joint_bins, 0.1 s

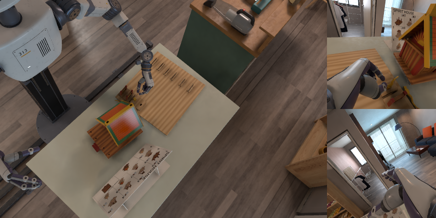R joints -2 67 26 135 -125 47 -79, 506 -299 619, 60 74 -30, 80 -58 14, 96, tips 15 -12 123, 21 106 124, 4 106 125, -13 107 122, -28 104 102. L joints -7 51 -18 78 120 -38 -35, 427 338 85, -6 -69 -72, -100 8 1, 0, tips 16 -37 122, 17 -55 123, 6 -43 72, -10 -40 64, -21 -39 58. Torso joints 903. Base. Camera 838 -230 1581, -15 36 -92, 76 64 13

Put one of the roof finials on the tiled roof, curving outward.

128 128 129 129 128 129 128 255 128 128 128 128 128 128 128 128 128 128 128 128 128 128 128 130 124 128 123 128 126 124 25 128 128 128 128 128 128 128 128 128 128 128 128 128 128 128 128 128 128 128
